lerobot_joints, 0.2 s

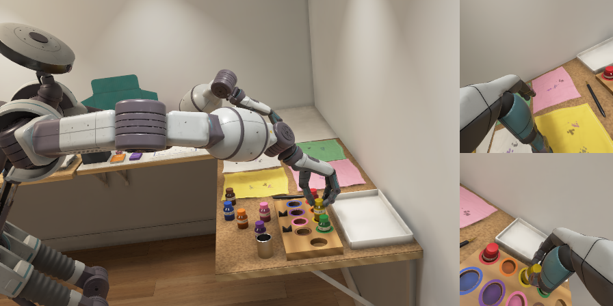R joints -42 132 53 86 68 -44 65, 903 -369 94, 1 1 -100, 98 -21 1, 18, tips 21 35 153, 30 74 155, 5 74 154. L joints 90 20 -43 96 29 -98 42, 854 47 187, 0 0 -100, -100 0 0, 119, tips 22 14 152, 30 -130 154, 6 -130 154. Torso joints 376. Base. Camera 414 -1594 759, 17 92 -34, 97 -23 -13
{"right_j1.pos": -41.5, "right_j2.pos": 131.6, "right_j3.pos": 53.2, "right_j4.pos": 86.0, "right_j5.pos": 67.8, "right_j6.pos": -44.2, "right_j7.pos": 64.7, "right_grip.pos": 15, "right_thumb_x.pos": 21.5, "right_thumb_y.pos": 35.4, "right_thumb_z.pos": 153.4, "right_index_x.pos": 29.8, "right_index_y.pos": 73.6, "right_index_z.pos": 154.8, "right_middle_x.pos": 5.4, "right_middle_y.pos": 73.5, "right_middle_z.pos": 154.0, "left_j1.pos": 90.0, "left_j2.pos": 20.1, "left_j3.pos": -42.6, "left_j4.pos": 95.8, "left_j5.pos": 29.2, "left_j6.pos": -98.1, "left_j7.pos": 42.4, "left_grip.pos": 100, "left_thumb_x.pos": 21.6, "left_thumb_y.pos": 13.5, "left_thumb_z.pos": 151.9, "left_index_x.pos": 29.9, "left_index_y.pos": -129.6, "left_index_z.pos": 153.6, "left_middle_x.pos": 5.8, "left_middle_y.pos": -130.2, "left_middle_z.pos": 154.5, "t1.pos": 375.9, "forward.pos": 0.0, "left.pos": 0.0, "turn_left.pos": 0.0}

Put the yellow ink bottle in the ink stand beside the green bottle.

{"right_j1.pos": -41.9, "right_j2.pos": 131.9, "right_j3.pos": 53.1, "right_j4.pos": 85.8, "right_j5.pos": 67.5, "right_j6.pos": -43.9, "right_j7.pos": 65.2, "right_grip.pos": 2, "right_thumb_x.pos": 23.7, "right_thumb_y.pos": 48.5, "right_thumb_z.pos": 150.3, "right_index_x.pos": 29.8, "right_index_y.pos": 64.9, "right_index_z.pos": 151.9, "right_middle_x.pos": 5.9, "right_middle_y.pos": 70.8, "right_middle_z.pos": 152.6, "left_j1.pos": 90.0, "left_j2.pos": 20.1, "left_j3.pos": -42.6, "left_j4.pos": 95.8, "left_j5.pos": 29.2, "left_j6.pos": -98.1, "left_j7.pos": 42.4, "left_grip.pos": 100, "left_thumb_x.pos": 21.6, "left_thumb_y.pos": 13.5, "left_thumb_z.pos": 151.9, "left_index_x.pos": 29.9, "left_index_y.pos": -129.6, "left_index_z.pos": 153.6, "left_middle_x.pos": 5.8, "left_middle_y.pos": -130.2, "left_middle_z.pos": 154.5, "t1.pos": 375.9, "forward.pos": 0.0, "left.pos": 0.0, "turn_left.pos": 0.0}
